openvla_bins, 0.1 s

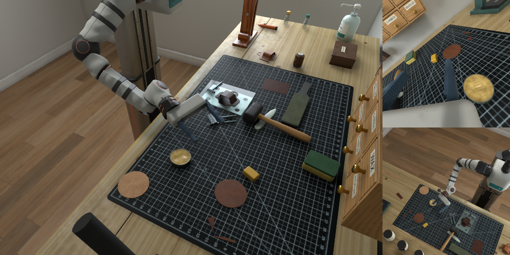R 13 32 798, 61 71 -35, -79 53 -29, 96. Camera 691, 0 -70 -71

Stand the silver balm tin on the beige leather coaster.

120 127 130 133 134 140 255
